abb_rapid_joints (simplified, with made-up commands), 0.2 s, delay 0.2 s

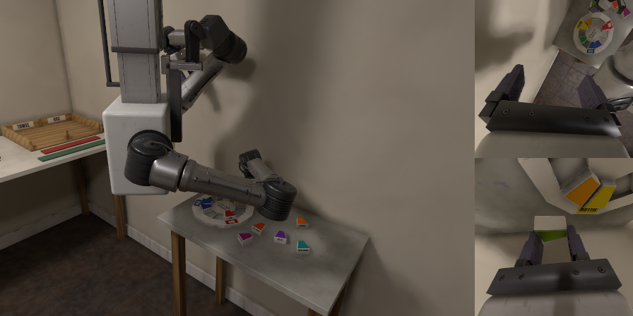R joints 76 10 -96 109 -123 70 46, 415 110 881, 22 33 -92, -84 54 0, 44. L joints 134 -14 43 137 40 111 -164, 130 374 1297, 50 -4 -87, -39 -90 -18, 94. Torso joints 465. Base. Camera 181 -1030 1534, 12 91 -41, 99 -11 5
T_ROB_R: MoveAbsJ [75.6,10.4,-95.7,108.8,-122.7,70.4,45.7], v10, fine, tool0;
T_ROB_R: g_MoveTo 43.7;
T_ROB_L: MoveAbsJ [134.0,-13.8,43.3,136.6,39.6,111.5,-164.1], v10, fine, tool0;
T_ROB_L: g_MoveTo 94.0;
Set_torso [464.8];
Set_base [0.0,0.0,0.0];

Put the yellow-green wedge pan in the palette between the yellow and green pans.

T_ROB_R: MoveAbsJ [77.7,7.8,-97.6,106.0,-105.7,61.5,3.6], v150, fine, tool0;
T_ROB_R: g_MoveTo 34.2;
Set_base [0.2,-0.1,0.0];
